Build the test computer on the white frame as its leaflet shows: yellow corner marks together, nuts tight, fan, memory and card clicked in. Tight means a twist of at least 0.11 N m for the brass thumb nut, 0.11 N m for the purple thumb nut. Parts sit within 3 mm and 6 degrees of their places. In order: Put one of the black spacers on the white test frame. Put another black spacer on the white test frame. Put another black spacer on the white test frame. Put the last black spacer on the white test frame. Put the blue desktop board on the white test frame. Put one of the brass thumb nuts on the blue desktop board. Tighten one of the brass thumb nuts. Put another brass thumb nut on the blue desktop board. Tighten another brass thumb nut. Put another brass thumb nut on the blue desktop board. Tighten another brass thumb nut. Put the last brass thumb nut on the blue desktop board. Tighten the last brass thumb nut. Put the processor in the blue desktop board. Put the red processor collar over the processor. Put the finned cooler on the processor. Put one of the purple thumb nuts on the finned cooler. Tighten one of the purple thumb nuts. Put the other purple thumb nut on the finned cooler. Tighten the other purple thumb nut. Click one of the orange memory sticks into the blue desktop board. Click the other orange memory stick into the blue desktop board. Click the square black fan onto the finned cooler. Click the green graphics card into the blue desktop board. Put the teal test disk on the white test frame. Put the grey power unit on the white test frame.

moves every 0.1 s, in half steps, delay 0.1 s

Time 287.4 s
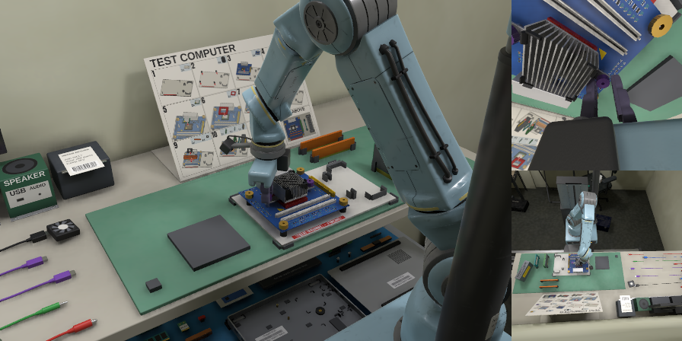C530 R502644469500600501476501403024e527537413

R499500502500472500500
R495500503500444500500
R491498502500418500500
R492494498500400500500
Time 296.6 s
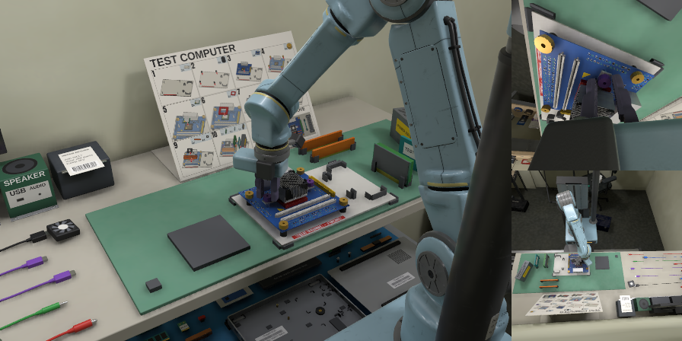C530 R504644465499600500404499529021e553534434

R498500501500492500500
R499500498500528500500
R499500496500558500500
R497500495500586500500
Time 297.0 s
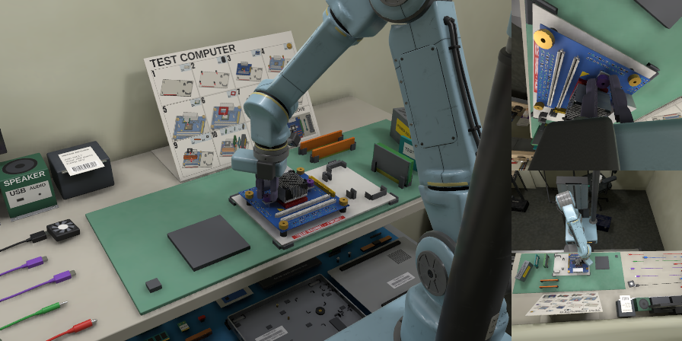C530 R503644465499600500410499544017e552534434

R495500495500604500490
R495500495500608500500
R493500496500610500500
R492500498500612500500
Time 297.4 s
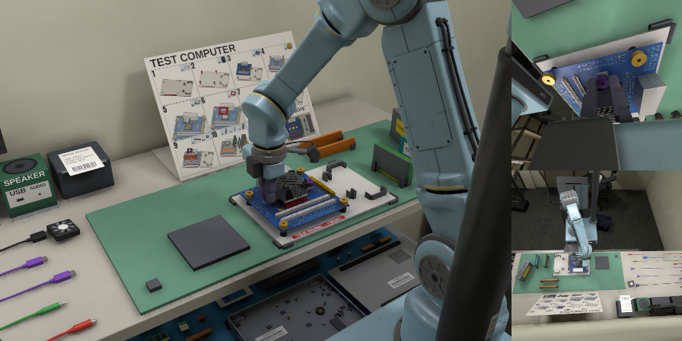C530 R502644464499600500472500596016e548534429

R492500498500610500500
R492500500498612499500
R493500502498610499500
R493500504500612500500
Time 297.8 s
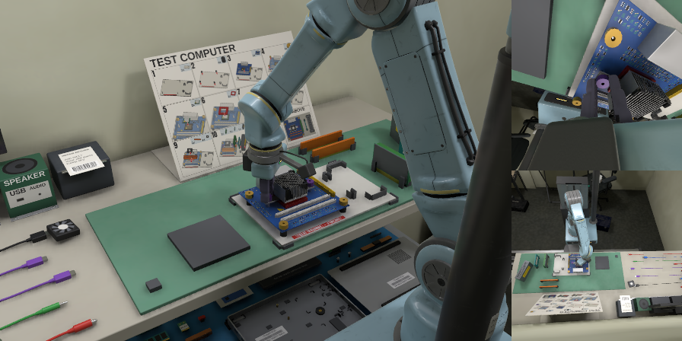C530 R500644465499600500553500585016e543534426

R495500505500612500500
R497500505498610499500
R497500505498606499500
R498500506500594500500
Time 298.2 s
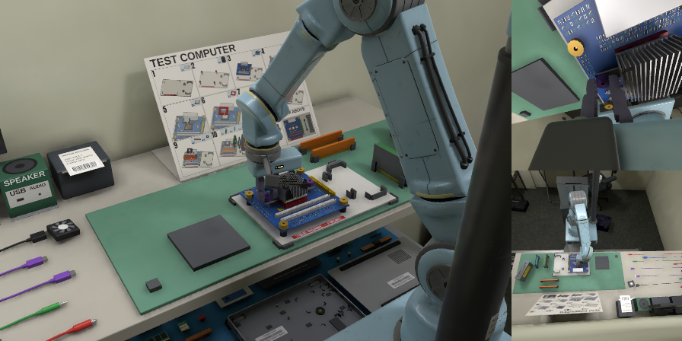C530 R499644466500600500596500527016e539534423

R499500504500574500500
R499500504498556499500
R499500502498544499500
R499500502500538500500
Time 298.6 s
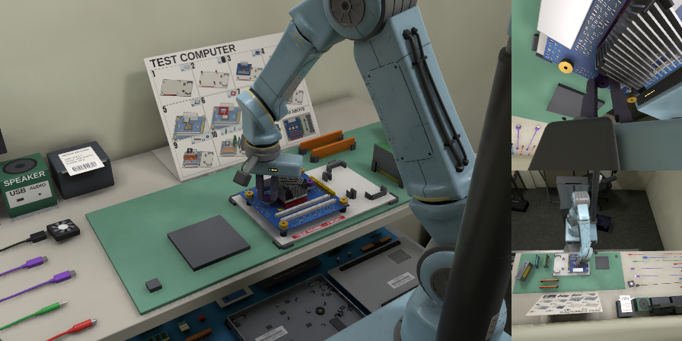C530 R499644467500600500597500475016e536535421

R499500502502538501500
R501500504500538500500
R501500504500538500500
R501500504500538500500
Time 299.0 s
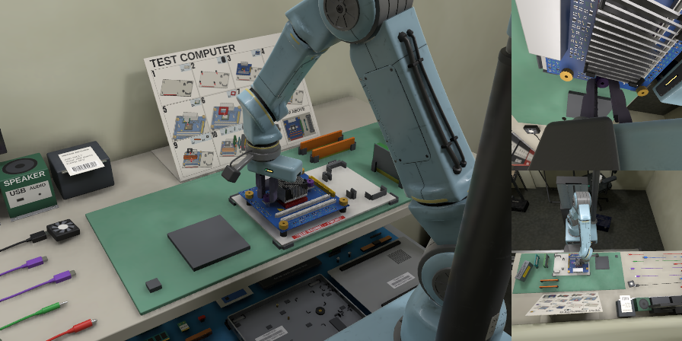C530 R500644467500600500583500444016e534535419

R501500504500536500500
R501500502500536500500
R501500502502538501500
R501500502502540501500
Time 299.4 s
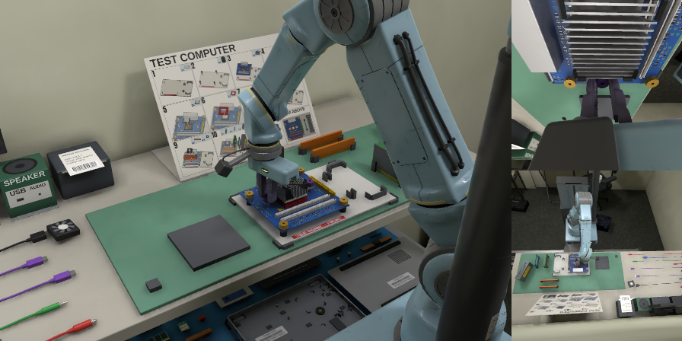C530 R500644468500600500567500425016e532535418

R501500502500536500500
R501500502500528500500
R501500502500518500500
R501500502500514500500
